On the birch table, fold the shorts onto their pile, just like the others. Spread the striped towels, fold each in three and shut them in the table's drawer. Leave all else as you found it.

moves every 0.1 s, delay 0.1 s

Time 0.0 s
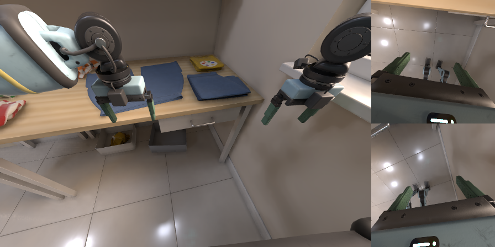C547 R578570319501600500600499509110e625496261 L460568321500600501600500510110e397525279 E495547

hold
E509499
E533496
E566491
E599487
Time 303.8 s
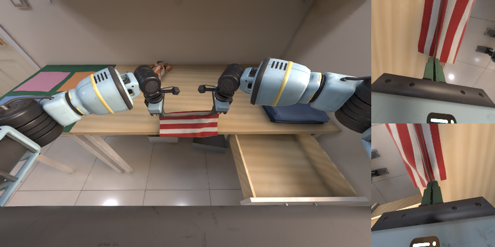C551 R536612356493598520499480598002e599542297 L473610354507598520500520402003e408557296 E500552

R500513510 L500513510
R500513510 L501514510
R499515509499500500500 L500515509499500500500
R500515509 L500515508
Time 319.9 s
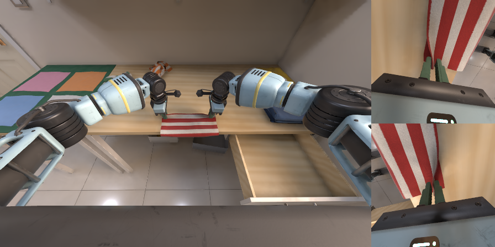C551 R536626363493599511499489599009e587550301 L474624363507599511501511401007e421562299 E500552

R500501505500500500518 L499501504500500500522
R500501507 L500501506501500500500
R500500508501500500511 L501501507501500500512
R500500508 L500500508
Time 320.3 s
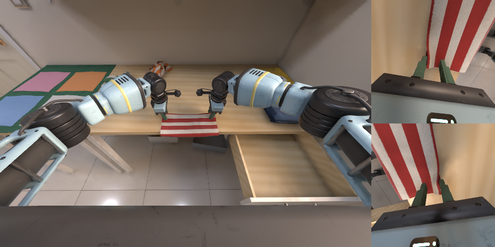C551 R536626366493599511499489599039e585551301 L474624365507599512501512401038e422562299 E500552

R500500509501500500500 L500500508501500500500
R500500510501500500500 L500500509
R499500511502500500500 L500500510502500500500
R499500512502500500500 L501499511
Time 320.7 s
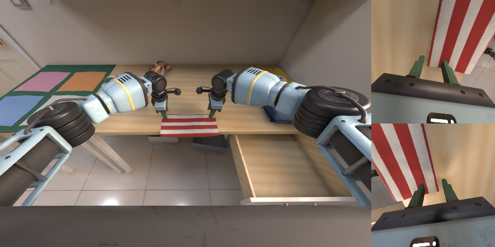C551 R536626370493599512499487599043e582552302 L474624369507599513501513401044e425562300 E500552

R500500512502500500500 L500500512502500500500
R500500511503500500500 L500500511503500500500
R500499509503501500500 L500499508503500500500
R500494506504501500500 L500494505504500500500
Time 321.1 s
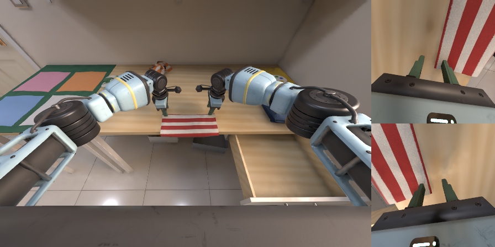C551 R536626375493598516499484599043e579553302 L474624374507598516501516401044e429562300 E500552

R500489503505500500500 L500489503505500500500
R501481501506500500500 L499481501506500500500
R501476500507500500504e517482498 L500476500507500500504
R500476499508500500500 L500476499508500500500
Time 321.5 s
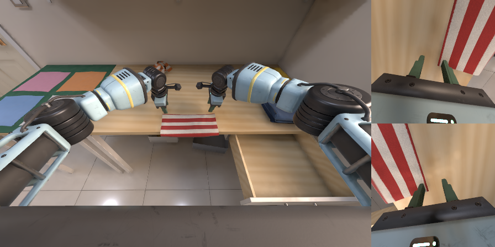C551 R536620376493597524500476597044e582550302 L474618375507597524500524403044e425560300 E500552

R500480495509500500504 L500481494509500500504
R501484486510500500500 L500484485510500500500
R501483477511500500505 L500484477511500500504e467494491
R500485468511500500500 L499485469511500500500
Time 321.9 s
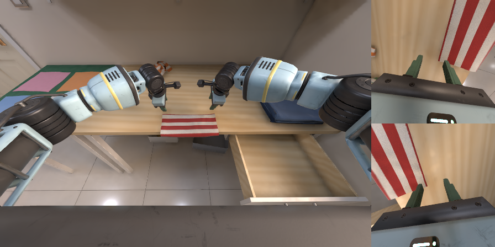C551 R536610371493591540499460592057e595542298 L474609369506591541500541409056e411556297 E500552

R500487464511500500504 L500487465511500500505
R500491465511500500500e524492488 L500491465511500500500
R500495467511500500505e520496489 L500495467511500500504
R500500470511500500500e516502491 L500499470511500500500
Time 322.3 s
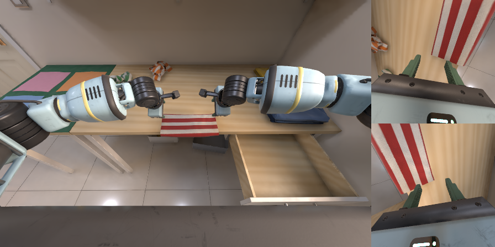C551 R536605357493584554499446584066e605538294 L474604355506584554501554416065e402556293 E500552

R500504472510500500504 L501502472511500500504
R500508473510500500500 L500507473510500500500
R501509473511500500504 L500509474510500500505
R500514473511500500500 L500513474511500500500
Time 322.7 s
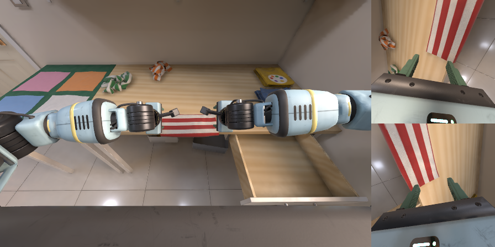C551 R536607344493574567500433574074e611541290 L474606343506574567501567426074e396560289 E500552

R500516474511500500503 L500517474511500500500
R500515479509500500500 L500515479509500500500
R500512485507500500500 L500512484507500500500
R500507492 L500507491
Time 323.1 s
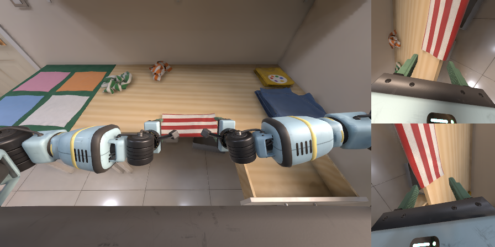C551 R536614333493562578500422562077e612552288 L474612332507562578501579438074e394570284 E500552

L500503498501500500503
hold
L500500500
hold
hold
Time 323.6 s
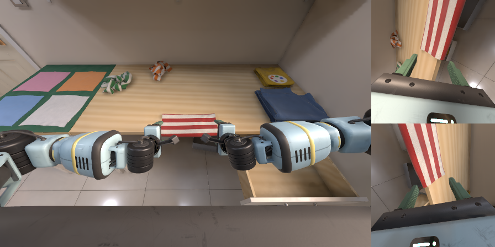C551 R536614332493562578500421562077e612553288 L474613331507561579501579439077e394571284 E500552

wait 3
L500500501
Le500496501
hold
hold
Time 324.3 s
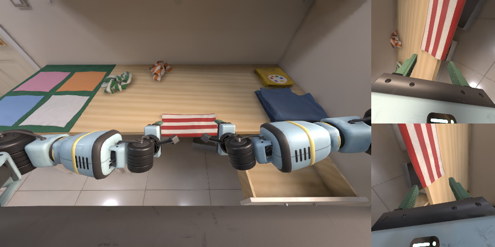C551 R536615333493562578500421562077e612553288 L474613331507561579501579439077e394570284 E500552

hold
R498505497503500500503 L502506497502501500503
R497511495506501500508 L504511495506503499507
R496516495509502499500 L505515494509504497500
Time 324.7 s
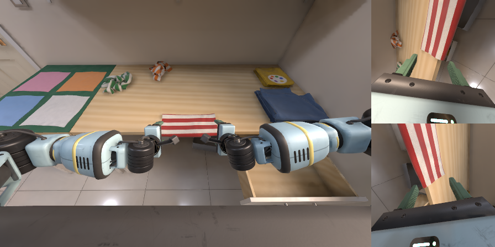C551 R536616332493560579500420560079e612554289 L474614331507560580500580440077e395571284 E500552

R495518496511502499504e484523504 L506518494511504497504
R495519497512501499500e483523504 L505519496511505497500
R495518501511502499500 L505517499511505497500
R496518505509502499500 L503517504509503498500
